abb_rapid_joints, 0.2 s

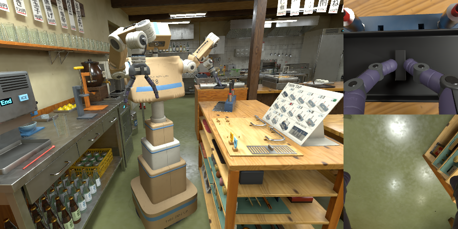R joints 128 6 -143 50 -83 58 28, 488 -282 1140, 0 0 -100, 0 100 0, 126, tips 0 -74 146, 0 74 147. L joints 170 45 46 122 71 11 -153, 8 647 1049, 40 32 -86, 61 -79 -1, 8, tips 0 12 145, 0 -12 146. Torso joints 529. Base. Camera 1225 -528 1296, -84 45 -30, 48 88 -4
T_ROB_R: MoveAbsJ [128.5,6.3,-143.0,49.9,-83.3,57.8,28.4], vmax, fine, tool0;
T_ROB_R: g_MoveTo 126.1;
T_ROB_R: Set_thumb [0.0,-74.4,146.1];
T_ROB_R: Set_index [0.0,73.7,146.7];
T_ROB_L: MoveAbsJ [170.3,44.8,46.0,122.1,71.2,10.5,-152.8], vmax, fine, tool0;
T_ROB_L: g_MoveTo 7.6;
T_ROB_L: Set_thumb [0.0,12.0,145.1];
T_ROB_L: Set_index [0.0,-12.2,146.5];
Set_torso [528.5];
Set_base [0.0,0.0,0.0];

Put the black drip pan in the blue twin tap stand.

T_ROB_R: Set_index [0.0,73.6,146.8];
T_ROB_L: MoveAbsJ [170.8,46.7,46.5,122.3,70.7,8.5,-154.2], vmax, fine, tool0;
T_ROB_L: g_MoveTo 0.0;
T_ROB_L: Set_thumb [0.0,-8.5,134.4];
T_ROB_L: Set_index [0.0,17.3,131.1];
Set_base [0.2,0.0,0.0];
